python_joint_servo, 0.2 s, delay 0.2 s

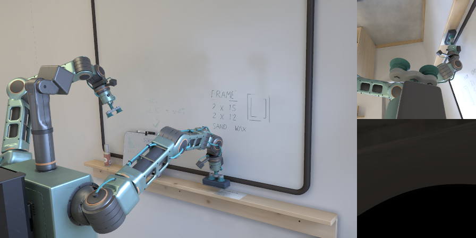R joints 115 -1 19 44 25 -55 -18, 769 -175 1024, 24 7 -97, 4 -100 -6, 0. L joints 159 26 57 84 67 -62 51, 493 155 1340, 19 -37 -91, 93 -24 29, 40. Torso joints 656. Camera -584 -1061 1592, 77 62 -17, 62 -78 -4
right.servo_j([2.012, -0.026, 0.326, 0.760, 0.445, -0.968, -0.310])
right.gripper.move(0.000)
left.servo_j([2.772, 0.447, 0.993, 1.469, 1.162, -1.086, 0.885])
left.gripper.move(0.040)
torso.move(0.656)

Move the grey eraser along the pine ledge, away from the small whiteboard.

right.servo_j([2.024, 0.115, 0.258, 0.783, 0.384, -0.975, -0.398])
left.servo_j([2.772, 0.447, 0.992, 1.469, 1.162, -1.086, 0.884])
